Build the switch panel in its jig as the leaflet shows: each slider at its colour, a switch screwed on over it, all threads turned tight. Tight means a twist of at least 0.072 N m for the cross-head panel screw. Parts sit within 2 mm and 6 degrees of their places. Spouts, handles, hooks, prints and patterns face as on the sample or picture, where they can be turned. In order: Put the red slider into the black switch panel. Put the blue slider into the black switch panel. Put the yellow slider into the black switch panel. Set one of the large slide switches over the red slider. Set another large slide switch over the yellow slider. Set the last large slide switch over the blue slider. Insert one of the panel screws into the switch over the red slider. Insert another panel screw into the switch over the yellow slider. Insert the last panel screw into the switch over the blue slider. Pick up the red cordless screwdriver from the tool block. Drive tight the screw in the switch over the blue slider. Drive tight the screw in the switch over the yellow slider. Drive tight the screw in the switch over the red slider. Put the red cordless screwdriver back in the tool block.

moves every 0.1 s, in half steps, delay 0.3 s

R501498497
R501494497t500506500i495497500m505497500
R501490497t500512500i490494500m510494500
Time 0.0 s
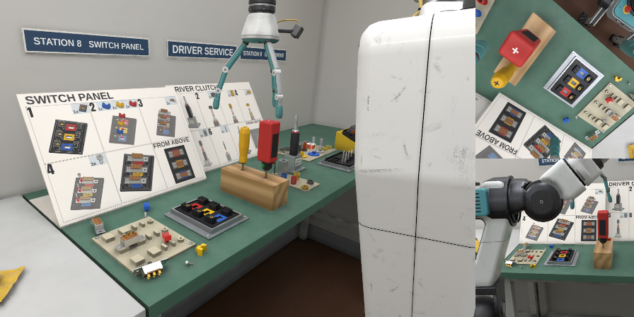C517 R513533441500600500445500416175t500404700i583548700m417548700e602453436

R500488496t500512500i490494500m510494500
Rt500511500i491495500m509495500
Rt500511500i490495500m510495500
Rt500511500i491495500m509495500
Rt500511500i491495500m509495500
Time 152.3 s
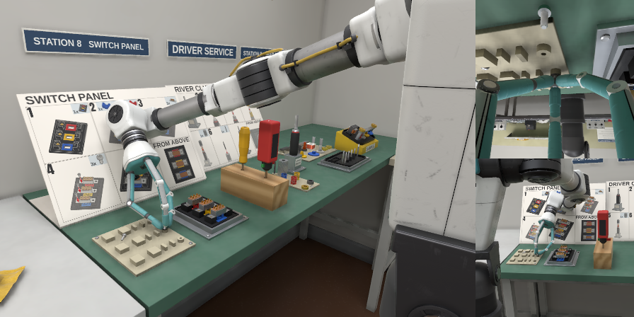C517 R464593406544567440589463525004t500492699i507504699m492505699e515517428

R499502503i499500500m502498499
hold
Ri500499500
hold
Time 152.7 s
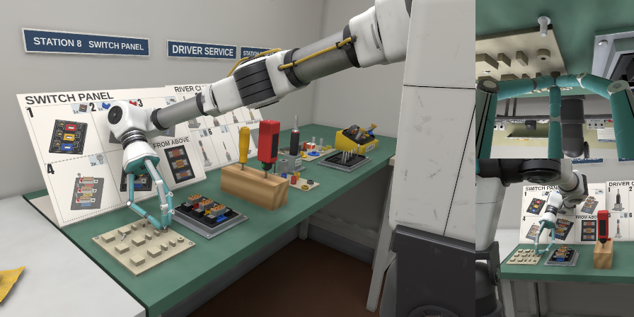C517 R464594407544567440590463525004t500492699i506505698m493505699e514518427

hold
hold
hold
R503498497
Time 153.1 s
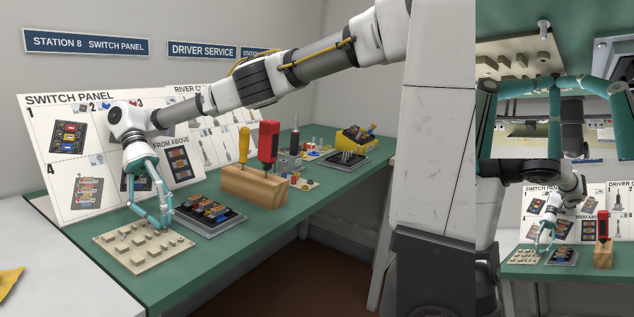C517 R463594408544567440589463525002t500493699i506505698m493504699e514518426

hold
hold
Rm501500500
hold
Rt500499500i501500500m499500500
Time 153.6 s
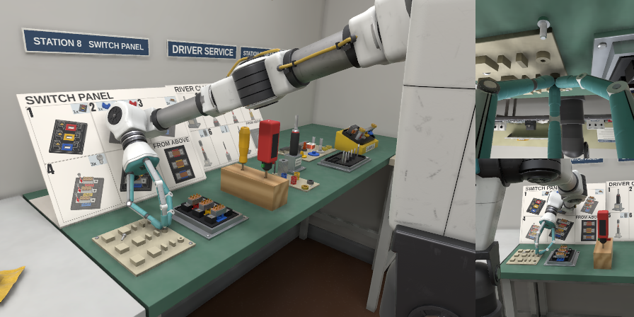C517 R464594408544567440589463525002t500493699i505505698m493504699e514518426

Rt500498500i501501500m499501500
Rt500497500i502501500m498501500
Rt500497500i503502500m497502500
Rt500495500i506503501m496502500
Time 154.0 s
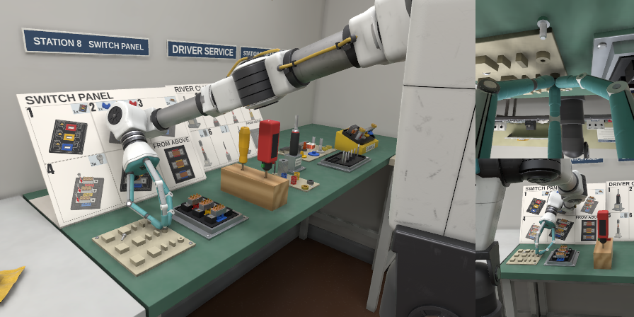C517 R464594408544567440590463525003t500492699i505505698m493504699e514518426

Rt500496500i508503501
Ri505501501m498501500
Rt500499500
hold
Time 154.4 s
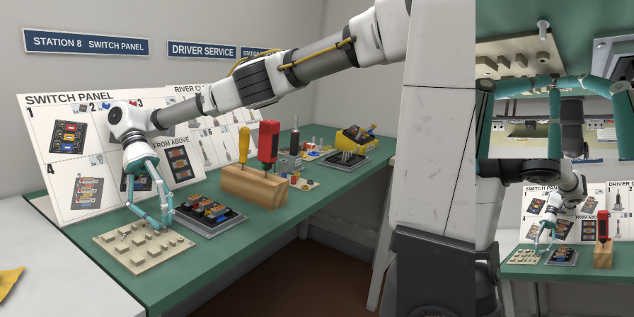C517 R464594408544567440589463525010t500488699i508507698m490506699e514518426

hold
hold
hold
R503488497
R503478497502500499500
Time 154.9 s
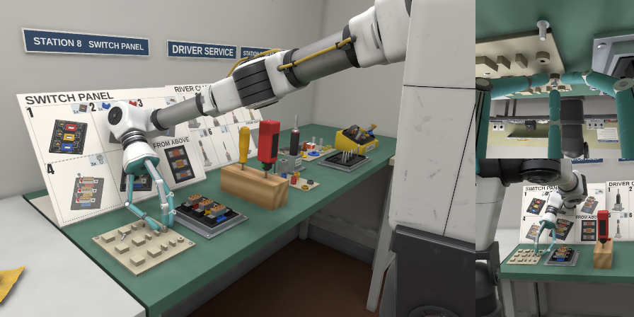C517 R464594408544567440589463525017t500485699i513508699m488507699e514518426

R502468495511504500500
R504466492522508502500
R506472487541518506500
R509480484555524509500
R511486479562532513500
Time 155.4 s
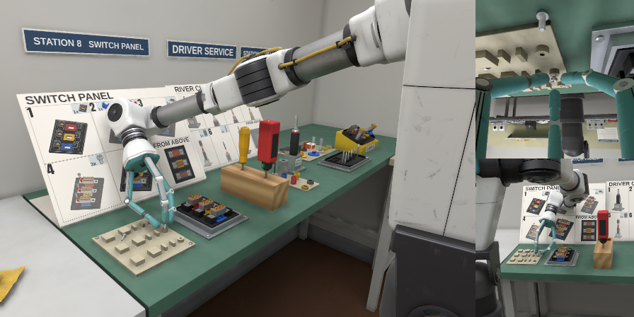C517 R464592408544568441590462524017t500485699i513508699m488507699e515516429

R511488477565534514500
R510490475565538519500
R510492475562538522500e533440530
R511494477560540524500
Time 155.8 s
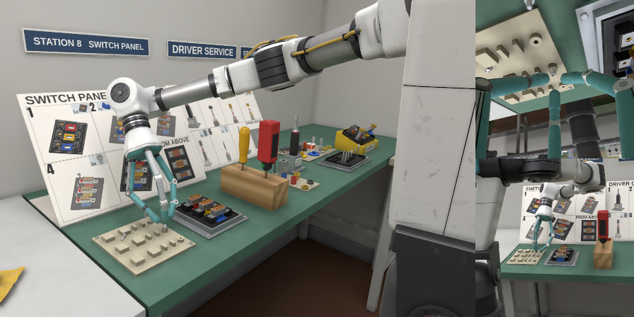C517 R464590407534584458593463502017t500485699i513508699m488507699e526508441

R511494477557540526500
R509496478550536526500
R508496482541532525500
R506502487528522517500
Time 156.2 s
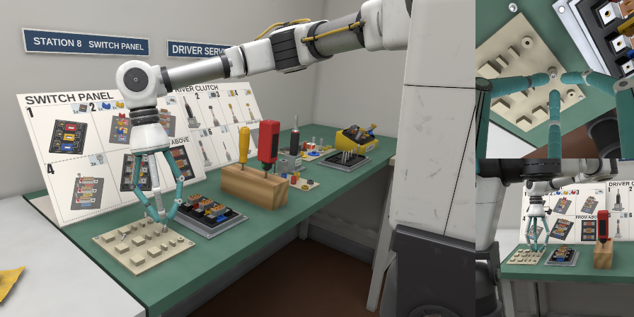C517 R465590406517598487593480471017t500485699i513508699m488507699e533498447

R504506492517514511500
R500506496
hold
hold
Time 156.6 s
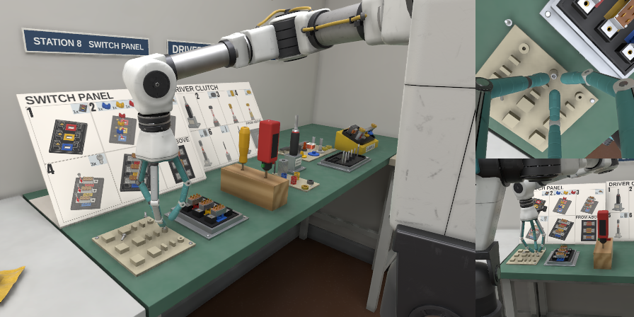C517 R465590404502599511587504451017t500485699i513508699m488507699e532492447

hold
R501504497
R501512497
R501516497
R501516497
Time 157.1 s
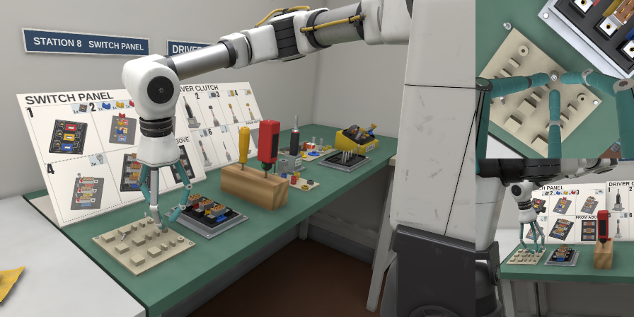C517 R465591405500599514586507449017t500485699i513508699m488507699e531492446

R501512497
hold
hold
hold
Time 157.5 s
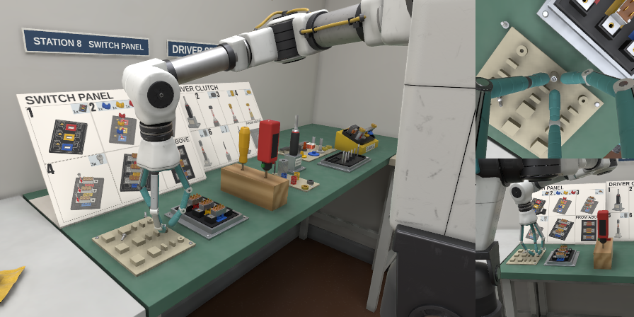C517 R465593404501599514586507449017t500485699i513508699m488507699e531493446

hold
hold
hold
R499498498
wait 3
Rt500504500i497498500m504498500
hold
Rt500504500i497498500
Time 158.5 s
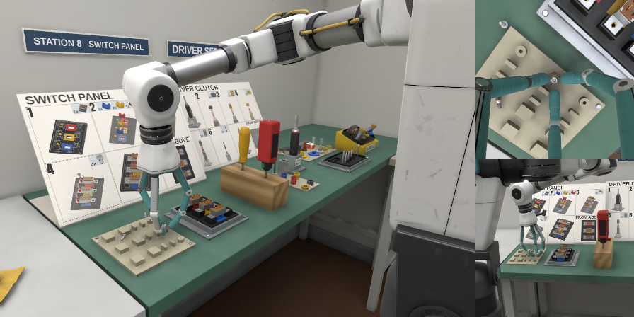C517 R465594405501599514586507449017t500485699i513508699m488507699e531494446

Rt500503500i497498500m502499500
Rt500502499i498499499m502499499
Rt500501499
hold
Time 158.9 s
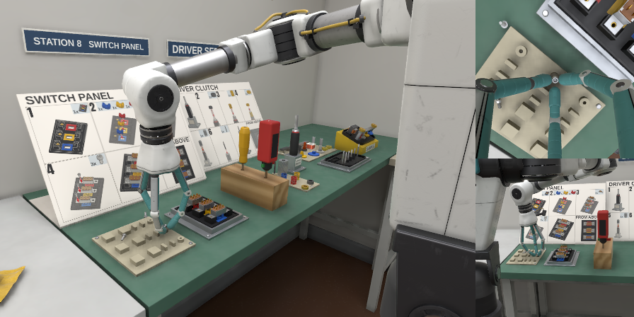C517 R465594405501599514586507449009t500489699i511506699m491505699e531494446

Ri499498500
hold
hold
R499490498
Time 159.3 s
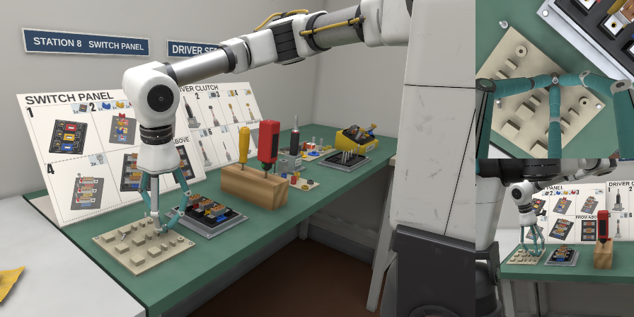C517 R465594405501599514586507449007t500489699i510506699m493504698e531494446

R499482496
R500470496
R500460496
R503454501500504500500
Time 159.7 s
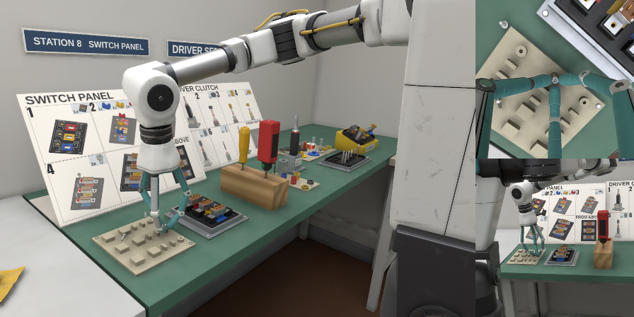C517 R465594405501599514586507449008t500489699i510506699m493504698e531494446

R503454507498510501500
R509464524498526501500
R514474544498540501500
R518482559498556501500
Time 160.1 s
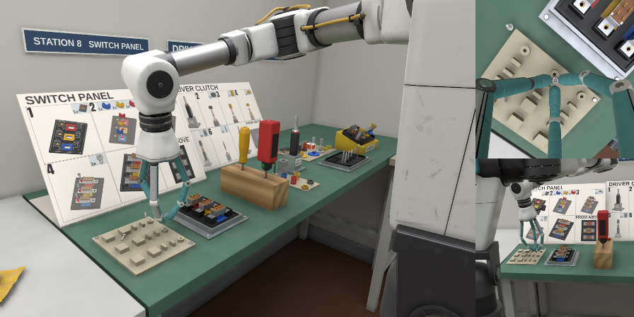C517 R465588405500599514585507448008t500489699i510506699m493504698e531491447

R520484570498564501500i498498499
R521486573498568501500
R522488571500566500500e543492518
R518496559500556500500i499498499
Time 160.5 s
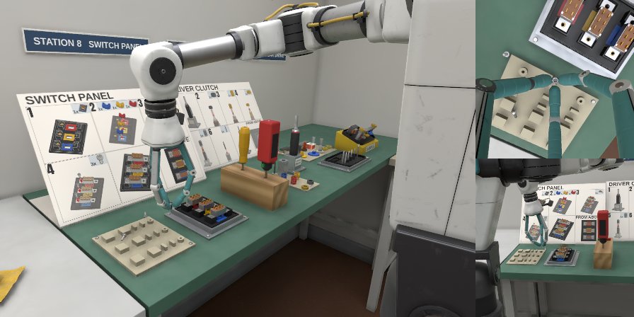C517 R467583412503599512570507429008t500489699i510506699m493504698e536489449

R514506542500542500500
R509516524500524500500
R503520509502512499500
R501514502
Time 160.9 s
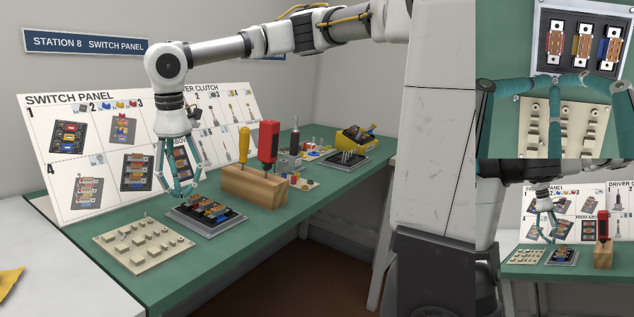C517 R470582424507599509540506408007t500489699i510506699m493504698e543489453

hold
hold
hold
R500500496503500497500
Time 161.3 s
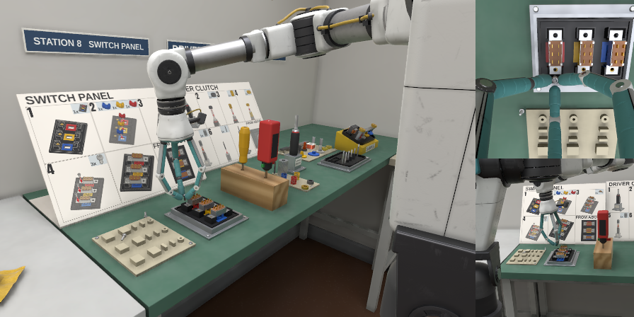C517 R471585426508599509532506406007t500489699i510506699m493504698e545490453

R500504496508500493500
R500506496513500489500
R501508497514500486500
R501508497516500486500
R501510497514500486500
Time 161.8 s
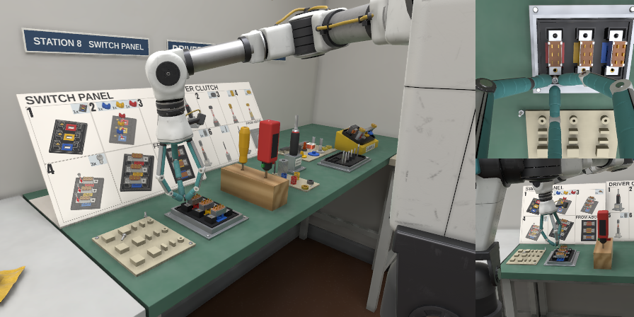C517 R471586426510599511532507406007t500489699i510506699m493504698e543490452

R501508497512500491500
R501508497507500495500
R501506497
R501504497
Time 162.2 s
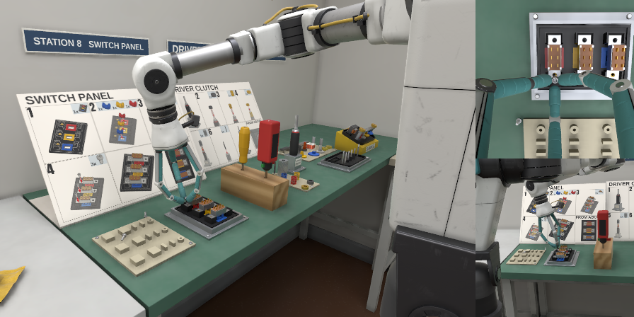C517 R472588427517597519533513407007t500489699i510506699m493504698e536490449

R499502498
R499502498
R499500496
hold
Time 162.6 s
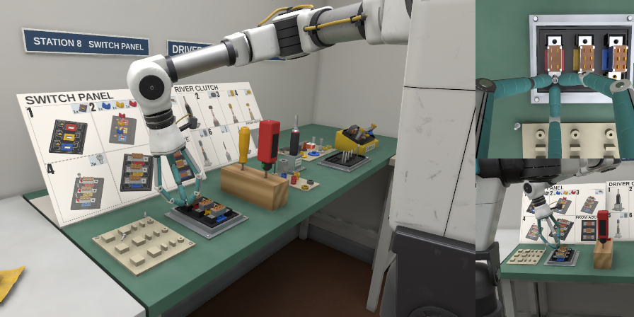C517 R472589427519596522534515407007t500489699i510506699m493504698e534491448

R500498496498500501500
R500498496497500503500
R504498499492500507500
R505498502487500511500
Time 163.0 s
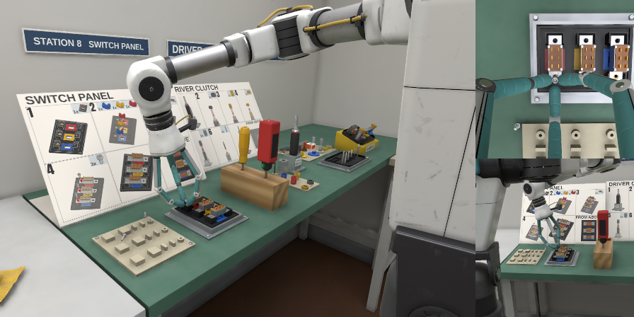C517 R472590427519596522534515407007t500489699i510506699m493504698e534491448

R508498505484500514500
R508496505482500515500
R506496504486500514500
R505496502489500511500
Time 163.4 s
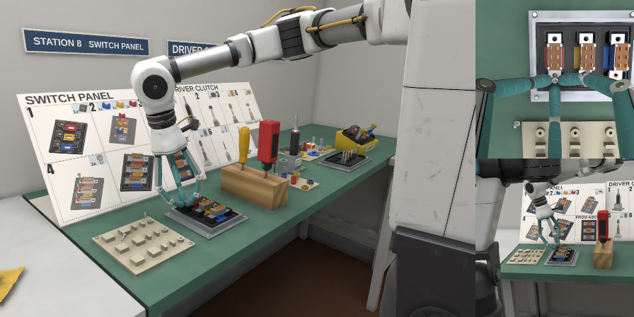C517 R472590427516597518533512406007t500489699i510506699m493504698e537491450

R503498501494500507500
hold
hold
hold
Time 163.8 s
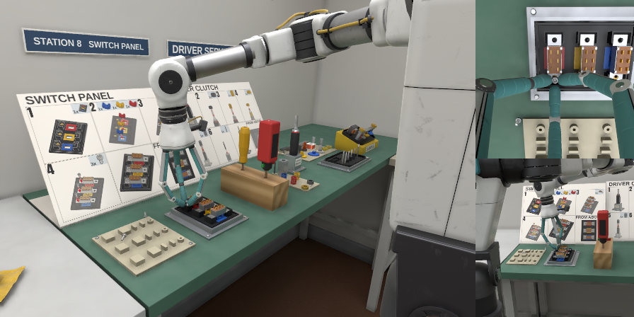C517 R473590427509599509533506406007t500489699i510506699m493504698e545492453

Rt500501500i500499500
Rt500501500i499500500
Rt500499500i501501500m499501500
Rt500498500i502501500m498501500
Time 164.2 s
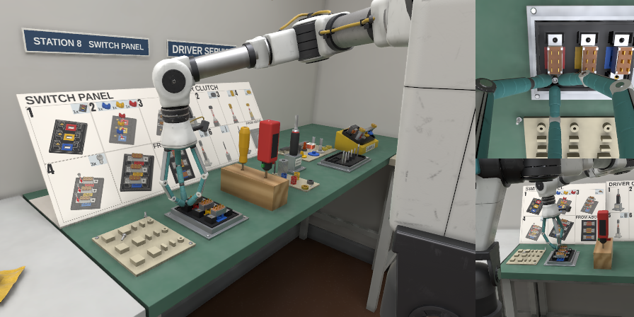C517 R472590428507599508532505406007t500489699i510506699m493504698e547493453

R501498497
hold
hold
Rt500499500m498501500
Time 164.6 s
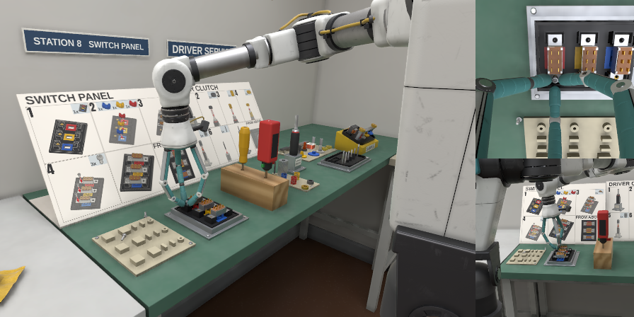C517 R472590428507599508532505406010t500488699i511507699m492505698e547493453

R500498496m497502501
Rt500499500
Rm498501501
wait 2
R499492496
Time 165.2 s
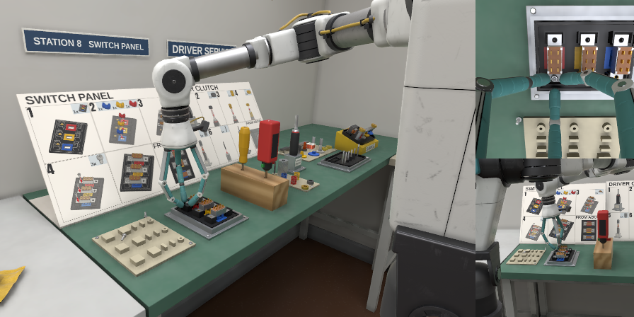C517 R473590427507599508532505406014t500486699i512507699m489507699e547493453

R499484496
R499466496
R496452495498498501500t500502500i499499500m502499500
R480448497492490496500i498499499m503498499
R458458496485480493500
R426484496472468489500i500500501m501500500
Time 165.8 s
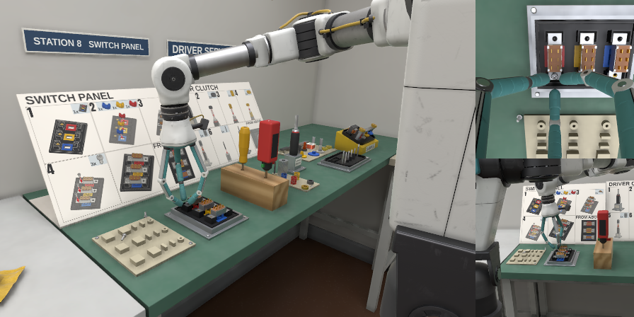C517 R472588427507599508532505406015t500486699i512507699m488507699e547492453

R402508496462458489500t500501500i499499501m501499500
R396524496458454490500i500500501m499500501
R402530496461456493500t500502499i498499499m502499499
R431538494471468498500t500500501i500500501m499501500
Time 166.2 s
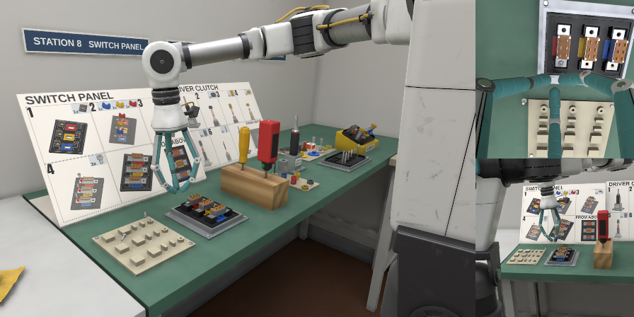C517 R466581427510599501542497409011t500488699i510506699m491505699e542490452

R459546494483480500500i500500501
R482544498m499501501
R496534500
R500520500t500500499i500500499
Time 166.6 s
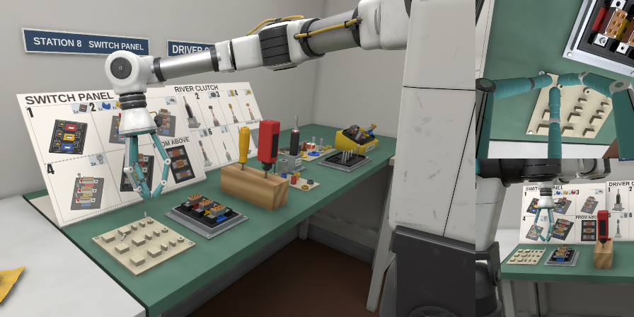C517 R451586425518596481561474425008t500489699i510505699m491505698e525498442

hold
hold
hold
hold
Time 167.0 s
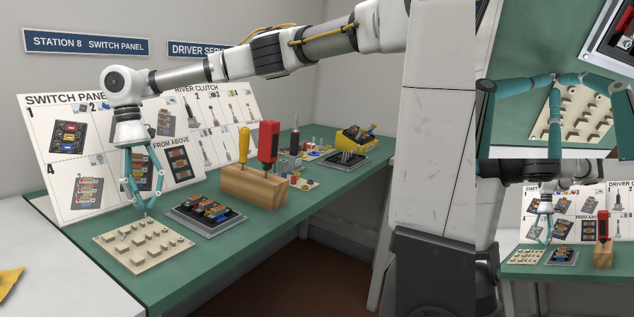C517 R448593424519596479564472429010t500489700i510506700m490506699e522503439

R501504497
R501510497
R501516497
R501516497
hold
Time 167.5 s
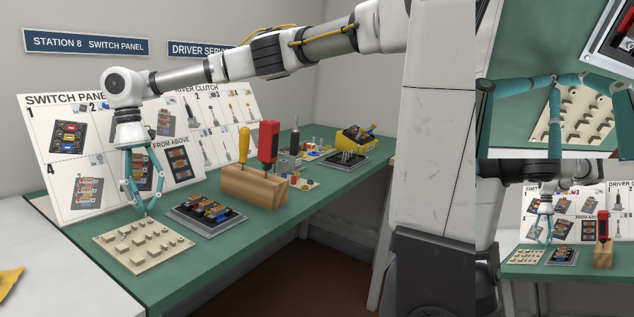C517 R448594424519596479564472429010t500489699i510506699m490506699e522503439

hold
hold
R501498497
hold
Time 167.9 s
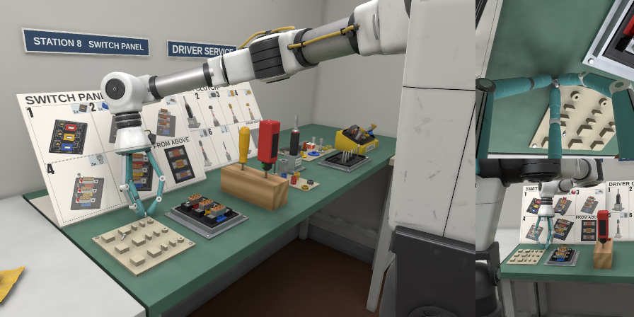C517 R448596424519596479564472429010t500489699i510506699m490506699e522504439

hold
Rt500504500i496498500m504497500
hold
Rt500504500m504497500
Rt500504500i501500500m501500500
Rt500504501
Rt500499500i499500499m502499499
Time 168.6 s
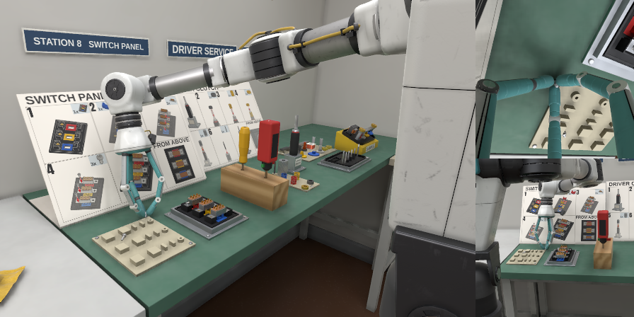C517 R448596424519596479564472429003t500492699i507504699m493504700e522504439

Rt500500499i496498499m504497498
Rt500501499i495497499m505497499
hold
hold
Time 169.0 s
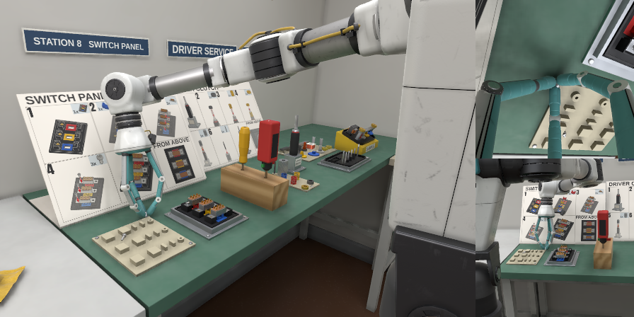C517 R448596424519596479564472429002t500494699i508504699m493503700e522504439

hold
R501488497503502501500
R501482497505502502500
R500480494517506504500i495499498
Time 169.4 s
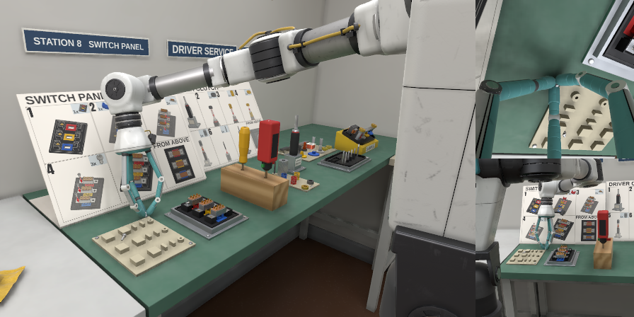C517 R448596424519596479564472429001t500495699i508503700m494502700e522504439

R501484491531512508500i495499499
R500490487547518512500
R501494487558524517500m505498498
R500496483564526523500
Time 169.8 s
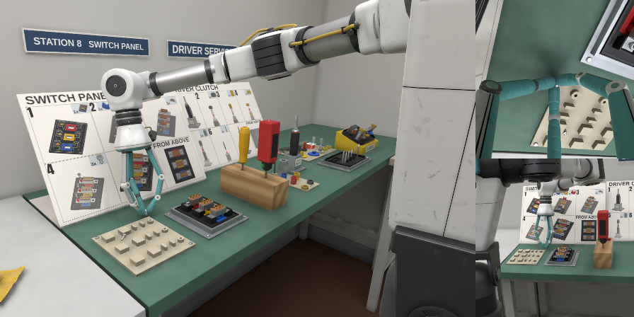C517 R448594425517597484563477426000t500495699i507503700m494502700e523503440

R500498483566528527500e474452488
R500500483567528531500e464460479
R501502485566528533500
R501504487564528534500
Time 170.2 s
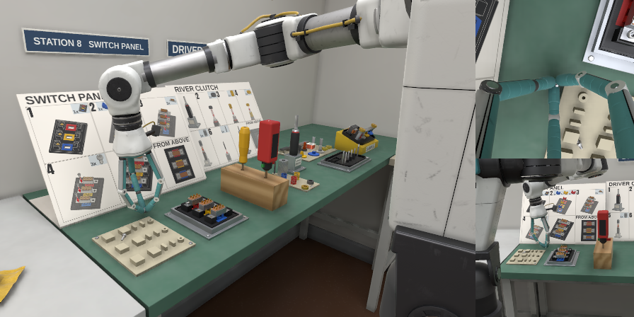C517 R448594425506599515553510416000t500495699i507503700m494502700e524496442

R500504487563526536500
R500504487558522536500m505499498
R500506489551516532500
R499508492537512525500i495499498
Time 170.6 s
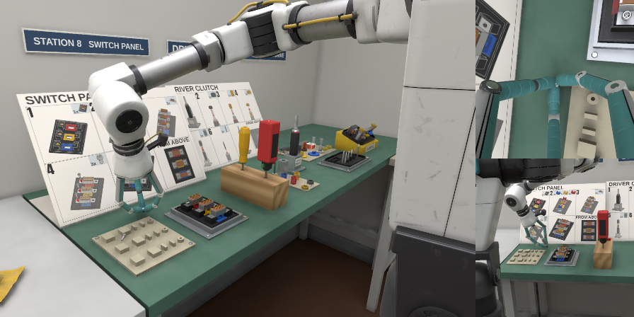C517 R447594425493586551534550420000t500495699i507503700m494502700e516490437

R500512494523508517500
R500514496
R501512497
hold
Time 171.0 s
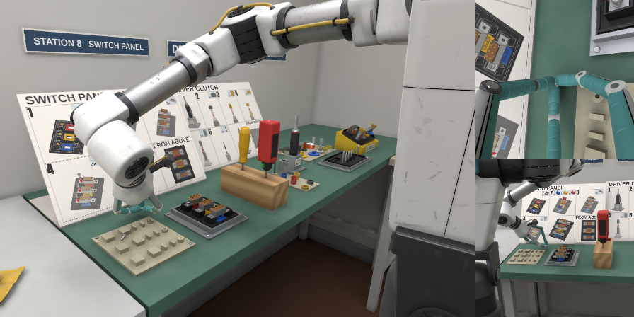C517 R446594425485567573515574435000t500495699i507503700m494502700e507494427

hold
R501500497
hold
hold
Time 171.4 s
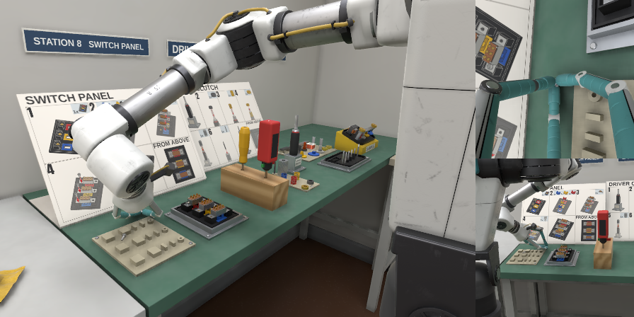C517 R446596425485564575513577437000t500495699i507504700m494502700e505496425

hold
Rt500501500i498499499m502499499
Rt500501500i500500501m500500501
Rt500499500i501501500m499501500
Rt500498500i501501500m499501500
Rt500497500i502501499m498501499
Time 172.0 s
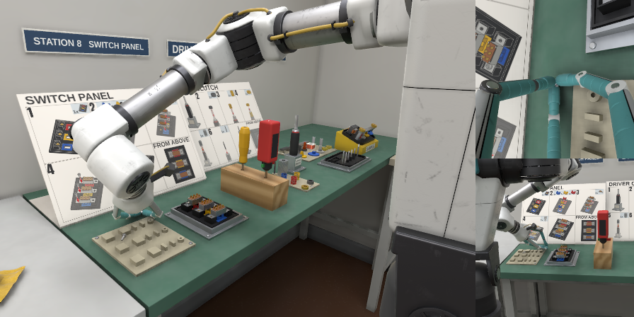C517 R446596425485564575513577437001t500495699i508504700m494502700e505497425

Rt500496500i502501500m498501500
Rt500495500i504502500m496503500
Rt500496500i503502500
Ri502502500
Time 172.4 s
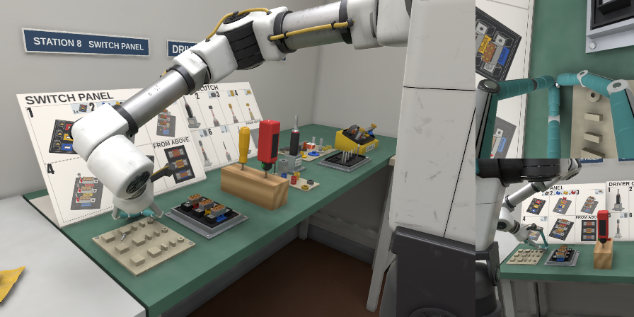C517 R446596425485564575513577437005t500492699i510505700m492504700e505497425

Ri501502500
Ri501502500
Ri501503500
hold
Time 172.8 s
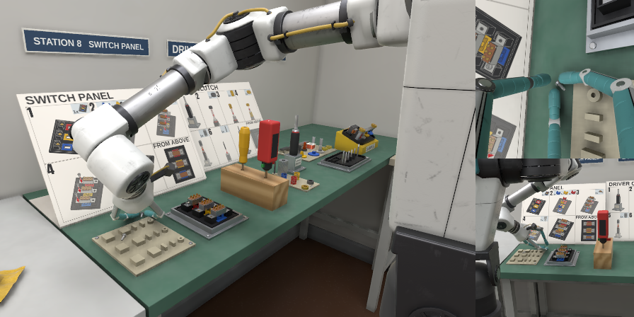C517 R446596425485564575513577437013t500488699i512506700m488506700e505497425

Ri500503500
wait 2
R501490497i500503501
R501480497t500499500i501504501
R501470497500498500500
R499468498500496496500i500499500
R500476500500486483500i499497500
R500486500499474468500
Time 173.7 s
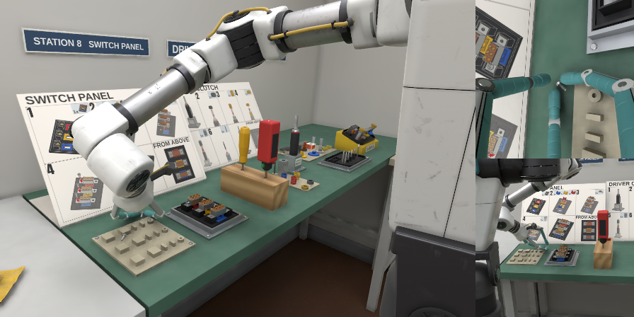C517 R446595425485564575513577437015t500487699i513509700m488506700e505496425

R500492500496460455500
R500494500495452446500e505462509
R500494500494446445500
R500496500494444445500
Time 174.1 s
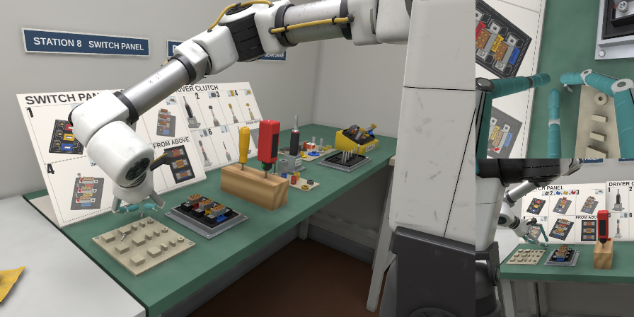C517 R446592426485566574523575438015t500487699i512507700m488506700e506492427

R501496502494442445500
R499496503494440445500
R501496502494440445500
R501496502493438447500
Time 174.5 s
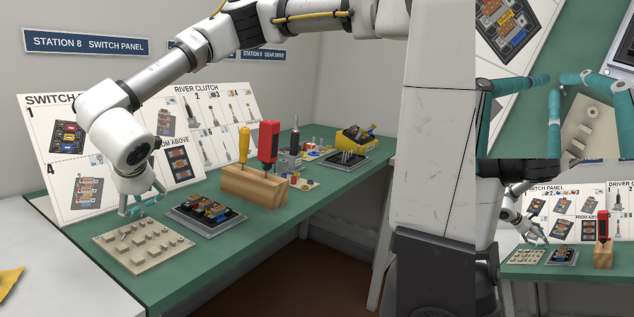C517 R446591426486572568562560449014t500487699i512507700m488506700e507486428

R501496502494436449500
R501496502493436452500
R499496503493434453500
R499496503491432454500
